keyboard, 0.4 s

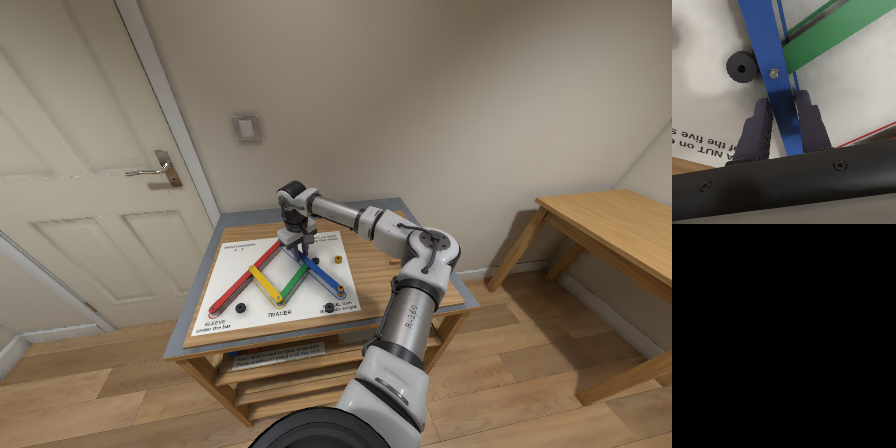R -114 531 512, 0 100 0, -72 0 -69, 24. Base. Camera 1373, 0 62 79, 100 0 0

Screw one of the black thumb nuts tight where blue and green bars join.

> r6 z20
